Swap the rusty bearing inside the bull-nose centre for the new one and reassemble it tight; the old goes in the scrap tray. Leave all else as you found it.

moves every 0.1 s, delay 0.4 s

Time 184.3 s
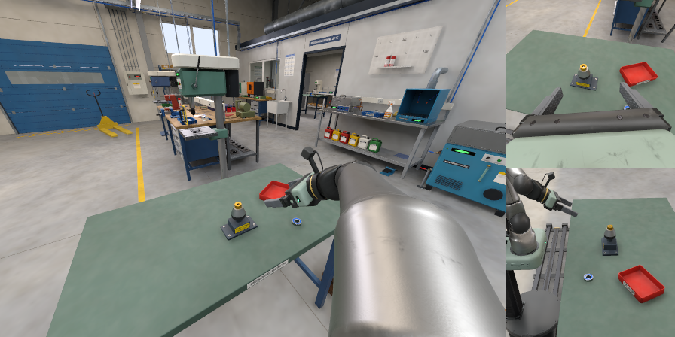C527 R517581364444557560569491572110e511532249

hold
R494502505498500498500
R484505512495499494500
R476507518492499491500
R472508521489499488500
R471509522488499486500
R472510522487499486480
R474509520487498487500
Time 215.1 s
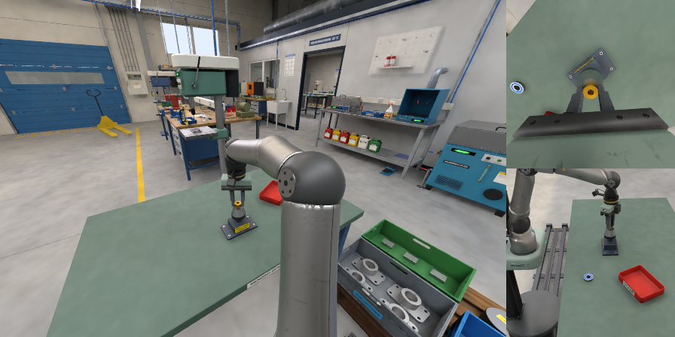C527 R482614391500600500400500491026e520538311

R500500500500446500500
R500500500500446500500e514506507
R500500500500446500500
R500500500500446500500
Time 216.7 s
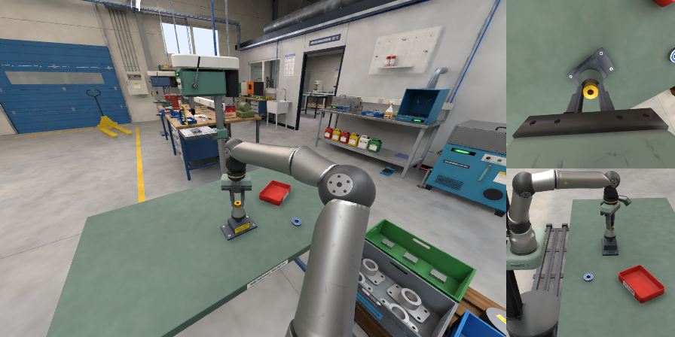C527 R482614391500600500600500500026e543550324

R500500500500554500500
R500500500500554500500
R500500500500555500500e484491491
R500500500500555500500
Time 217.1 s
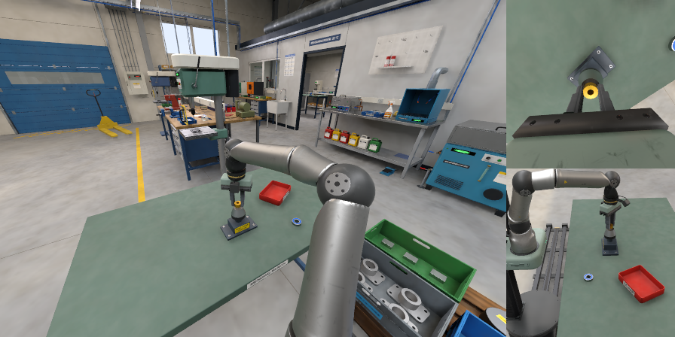C527 R482614391500600500597500477037e542549323

R500500500500555500500
R500499500500555500500
R500500500500555500500
R500500500500554500500e489496495
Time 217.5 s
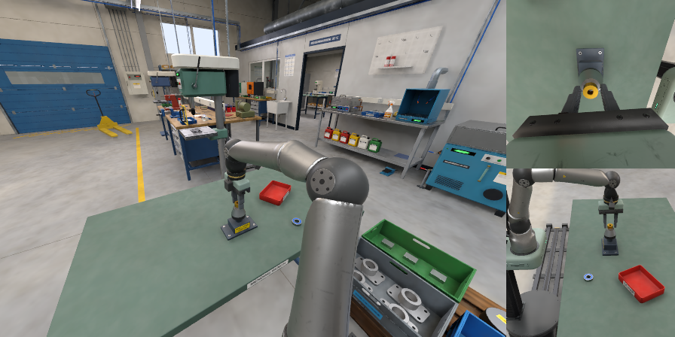C527 R482614391500600500548500413037e534544318

R500500500500554500500
R501500500500555500500
R499500500500555500500
R500500500500555500500
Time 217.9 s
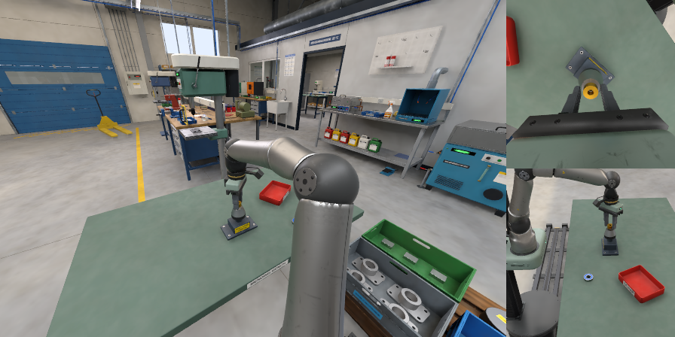C527 R482613391500600500468500405037e527540314

R500500500500554500500
R500500500500554500500e494498498
R500500500500555500500
R500500500500555500500
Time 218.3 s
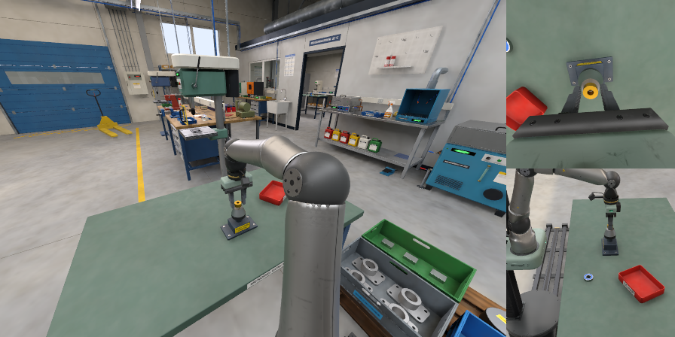C527 R482613391500600500408500460037e522539311

R499500500500555500500
R500500500500555501500
R501500500500555500500
R500500500500554500500e496500499
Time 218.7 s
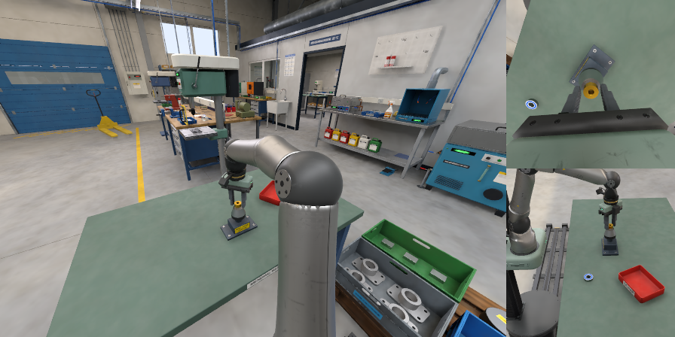C527 R482614391500600500409500541037e518538310

R500500500500554500500
R500499500500555500500
R499500500500555500500
R500500500500551500500
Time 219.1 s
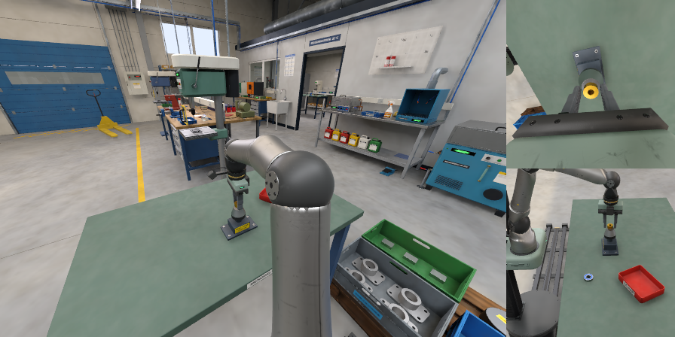C527 R482614391500600500469500595037e514537309

R501500500500532500500
R500500500500507500463
R500500500500478500500
R500500500500456500500
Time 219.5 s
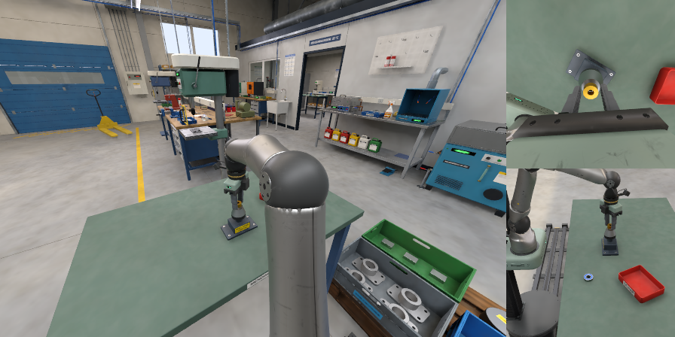C527 R482613391500600500549500587037e512537308

R500500500500447500500e508501503
R500500500500445500500
R500500500500445500500
R500500500500445500500
